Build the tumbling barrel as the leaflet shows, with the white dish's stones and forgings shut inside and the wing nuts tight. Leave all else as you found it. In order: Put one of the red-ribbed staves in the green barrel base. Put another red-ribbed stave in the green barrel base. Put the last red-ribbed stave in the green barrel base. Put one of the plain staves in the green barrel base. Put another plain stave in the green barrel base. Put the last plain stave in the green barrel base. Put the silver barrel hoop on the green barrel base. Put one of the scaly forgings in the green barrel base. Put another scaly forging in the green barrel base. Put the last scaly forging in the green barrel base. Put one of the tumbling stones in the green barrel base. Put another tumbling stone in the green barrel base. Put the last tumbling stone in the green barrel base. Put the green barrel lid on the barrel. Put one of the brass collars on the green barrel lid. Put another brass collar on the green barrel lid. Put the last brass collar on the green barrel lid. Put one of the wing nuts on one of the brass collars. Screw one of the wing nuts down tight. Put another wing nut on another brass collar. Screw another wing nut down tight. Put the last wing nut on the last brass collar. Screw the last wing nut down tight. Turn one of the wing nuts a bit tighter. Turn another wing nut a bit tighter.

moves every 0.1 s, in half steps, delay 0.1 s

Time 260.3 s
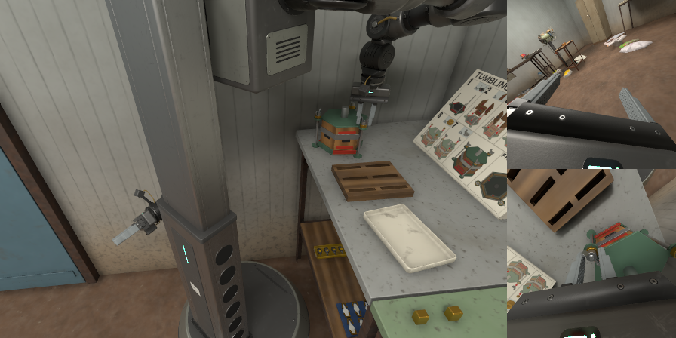C534 R586605469500600500406500535025e615512422 L382664400431514429451563560110e431590463

hold
R500500500500500500495
hold
hold
R500500500500502500495
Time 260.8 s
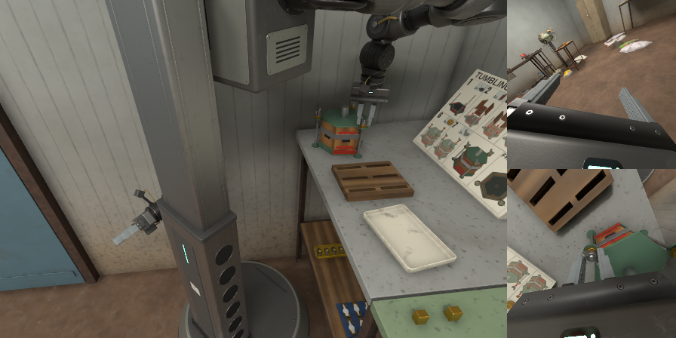C534 R586605469500600500406500534022e615512422 L381664400431514429451563560110e431590463

hold
R500500500500502500495
R500500500500506500500
R500500500500514500500
R500500500500520500505
R500500500500522500500
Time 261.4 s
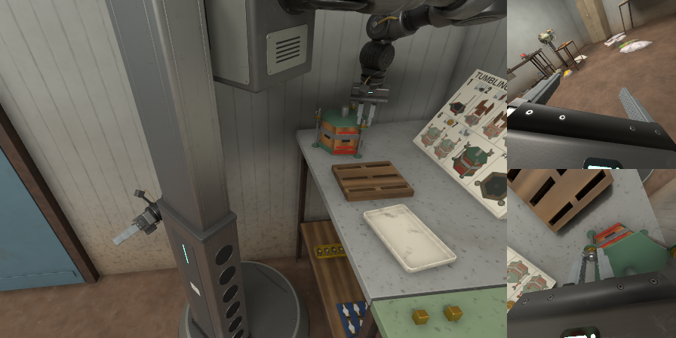C534 R585605469500600500407500537022e615512422 L382664400431514429451563560110e431590463

R503500501500520500500
hold
hold
hold
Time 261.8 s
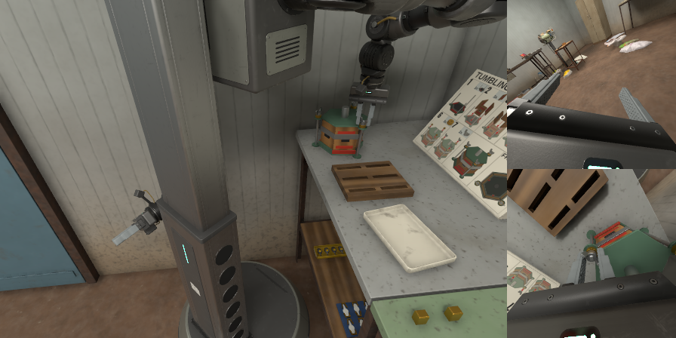C534 R585605469500600500410500543022e615512422 L381664400431514429451563560110e431590463

R505500502500514500500
R505500502500520500500
R505500502500524500505
R505500502499524498500
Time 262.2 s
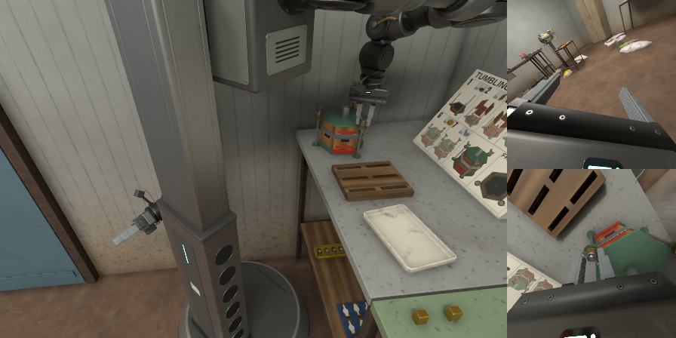C534 R585605468499600500412499548023e615513422 L381664400431514429451563560110e431590463

R508500502
R508500502500514500500
hold
hold
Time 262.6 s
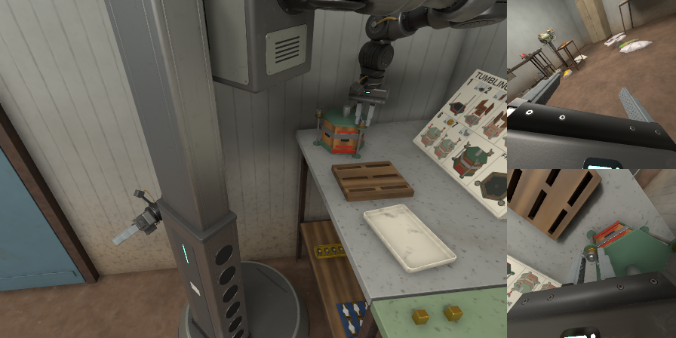C534 R585605468499600500415499552024e615513422 L381664400431514429451563560110e431590463

hold
hold
R508500502499508498514
hold
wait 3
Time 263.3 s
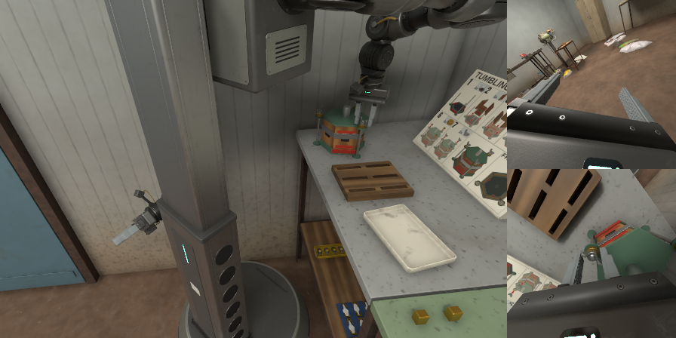C534 R585605469500600500416500554038e615513422 L381664400431514429451563560110e431590463

hold
R499494498
R501484497
R496466493502494499500e509466495
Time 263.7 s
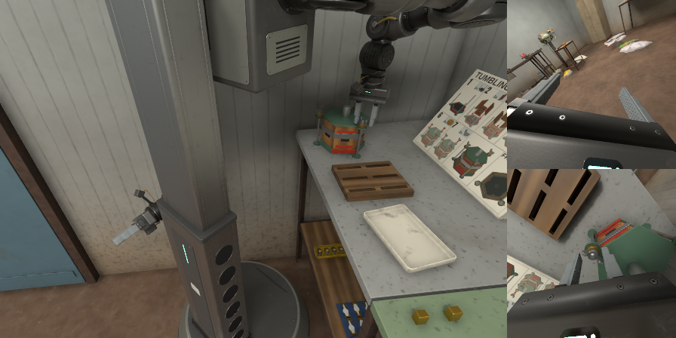C534 R585605469500600500416500555038e615512422 L381664400431514429451563560110e431590463

R491448484502484499500e509442500
R479432470500470500540e510416497
R469420455498458501540e510406493
R464418447498450501538e508416485
